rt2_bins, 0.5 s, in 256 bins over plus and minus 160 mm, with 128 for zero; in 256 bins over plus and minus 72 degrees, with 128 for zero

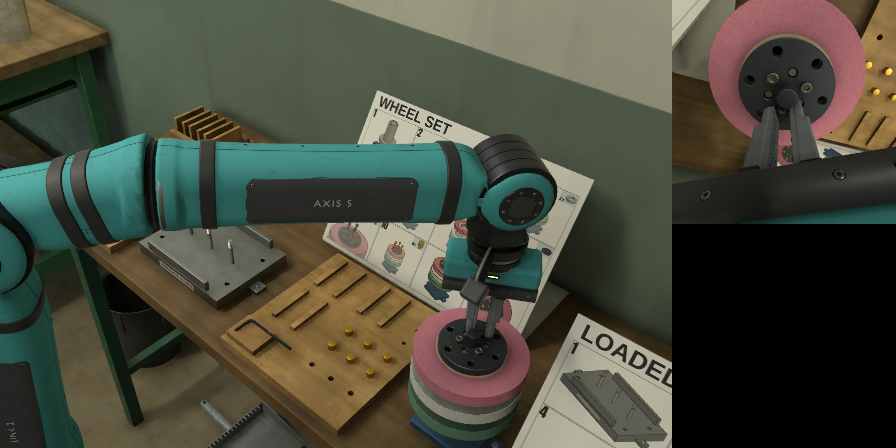R 398 -520 1010, 0 0 -100, -22 98 0, 13. Base. Camera -211 -608 1644, 70 34 -62, 44 -90 0

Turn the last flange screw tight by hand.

0 127 125 128 128 128 46 255 128 128 128
